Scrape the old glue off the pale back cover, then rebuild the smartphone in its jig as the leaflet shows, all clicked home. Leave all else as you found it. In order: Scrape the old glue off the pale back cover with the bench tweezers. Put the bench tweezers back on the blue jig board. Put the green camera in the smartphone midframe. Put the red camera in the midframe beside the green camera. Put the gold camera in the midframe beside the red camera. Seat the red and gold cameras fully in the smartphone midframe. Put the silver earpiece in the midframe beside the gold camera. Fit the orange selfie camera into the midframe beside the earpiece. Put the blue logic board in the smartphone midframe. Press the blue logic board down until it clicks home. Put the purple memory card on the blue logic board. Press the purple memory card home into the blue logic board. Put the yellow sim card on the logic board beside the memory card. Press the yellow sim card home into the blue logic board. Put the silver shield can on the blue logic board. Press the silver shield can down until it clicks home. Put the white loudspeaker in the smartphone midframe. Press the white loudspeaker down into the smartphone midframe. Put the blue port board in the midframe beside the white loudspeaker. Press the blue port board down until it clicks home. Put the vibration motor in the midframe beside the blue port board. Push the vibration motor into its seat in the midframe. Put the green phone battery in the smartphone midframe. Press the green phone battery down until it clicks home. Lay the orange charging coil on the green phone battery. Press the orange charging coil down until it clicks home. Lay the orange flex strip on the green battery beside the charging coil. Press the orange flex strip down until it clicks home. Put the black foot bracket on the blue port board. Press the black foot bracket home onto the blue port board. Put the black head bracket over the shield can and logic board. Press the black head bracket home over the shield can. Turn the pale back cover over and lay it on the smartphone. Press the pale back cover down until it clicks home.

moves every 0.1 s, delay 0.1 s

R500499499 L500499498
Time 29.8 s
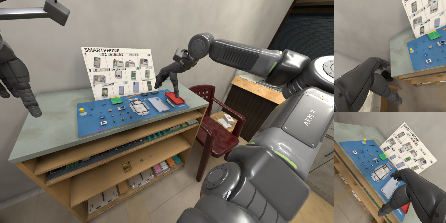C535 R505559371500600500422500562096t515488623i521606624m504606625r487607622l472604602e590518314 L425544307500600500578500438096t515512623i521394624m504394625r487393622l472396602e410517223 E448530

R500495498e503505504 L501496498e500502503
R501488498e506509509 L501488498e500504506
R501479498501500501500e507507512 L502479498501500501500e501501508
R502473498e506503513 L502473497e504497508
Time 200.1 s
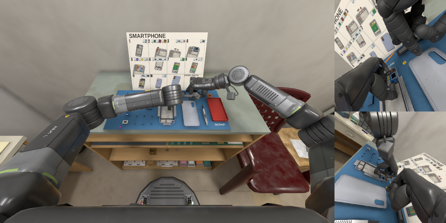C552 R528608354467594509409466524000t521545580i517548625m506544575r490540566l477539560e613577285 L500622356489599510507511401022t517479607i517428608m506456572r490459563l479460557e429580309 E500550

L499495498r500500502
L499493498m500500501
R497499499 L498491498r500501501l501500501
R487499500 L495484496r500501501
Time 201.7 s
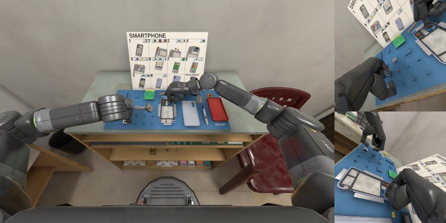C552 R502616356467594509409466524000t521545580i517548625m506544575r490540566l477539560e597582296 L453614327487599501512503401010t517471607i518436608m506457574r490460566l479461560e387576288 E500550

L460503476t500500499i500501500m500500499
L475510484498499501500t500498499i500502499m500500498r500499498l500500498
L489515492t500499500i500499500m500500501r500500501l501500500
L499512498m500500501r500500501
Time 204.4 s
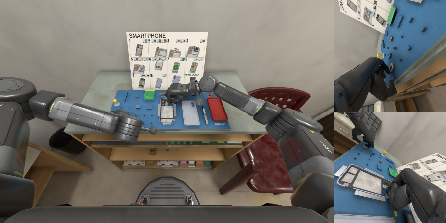C552 R502619357466593510410464525000t521545580i517549625m506544575r490540566l477539560e597583297 L441622320443582498513507401009t518470606i518435607m506456574r490460566l478461560e398557302 E500550

R500507499
R500501499
R500496499
R500489499 Lt501501501
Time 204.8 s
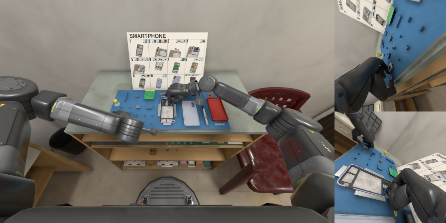C552 R502619357466594510410465525000t521545580i517548625m506544575r490540566l477539560e597583296 L442623320442582498512507401009t517470606i518435607m506456574r490460566l478461560e399557303 E500550

R500479500 L499500500
R501470499
R508469499
R518472498 Lt501500501
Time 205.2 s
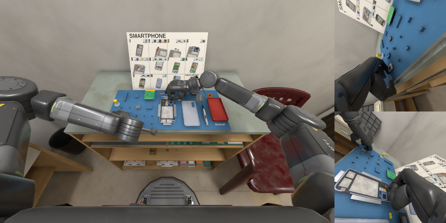C552 R502612357467594509409466525000t521545580i517547624m506544575r490540566l477539560e598579297 L442622320443582498512506401010t517471606i518435607m506456574r490460566l478461560e399557302 E500550

R535482497
R550492496e530495478
R559499496e532497473 Lt501500501
R559500495e530497472
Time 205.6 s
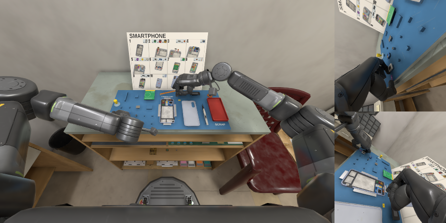C552 R515605356467594509409466525000t521545580i517547624m506544575r490540566l477539560e606576293 L442622320443582498512506401010t517471606i518435607m506456574r490460566l478461560e399557302 E500550

R558499495e526497473
R556500495e523496475 Lt502500501
R547501497e517497480
R533503497e511498486
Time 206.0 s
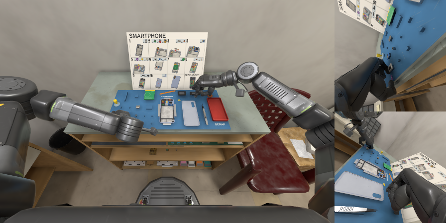C552 R538605354467594510409466525000t521545580i517547624m506544575r490540566l477539560e616575282 L442622320443582498512506401010t517471606i518435607m506456574r490460566l478461560e399557302 E500550

R517502499
hold
hold
hold
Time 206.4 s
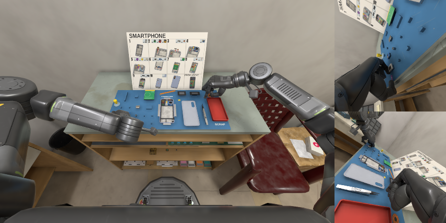C552 R547606354467594509409466525000t521545580i517547624m506544575r490540566l477539560e619574278 L441622320443582498512507401010t517471607i518435607m506456574r490460566l478461560e398557302 E500550

R499499499
Lt501497500i500502500
Lt500495500i500505500
hold
Li501505500
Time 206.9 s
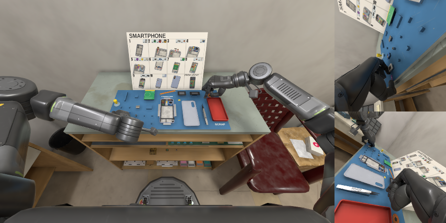C552 R547606354467594509409466525000t521545580i517547624m506544575r490540566l477539560e619574278 L442622320443582498512506401008t517470607i518437608m506456574r490460566l478461560e398557302 E500550

Li501505500
Lt501498500i500505500
Lt501500500i499500500
Lt501499499i500502499m500500499r500500499l500500499
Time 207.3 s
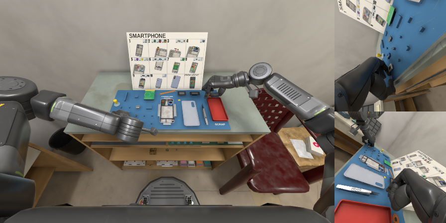C552 R547606354467594509409466525000t521545580i517547624m506544575r490540566l477539560e619574278 L442622320443582498512507401003t516467607i518442608m506456574r490460566l478461560e399557302 E500550

Lt502498498i501503498m500500497r500500497l501500497
Lt502497498i501504498
Lt501497499m500500497r500500497
Lm500500497r500500497l500500497
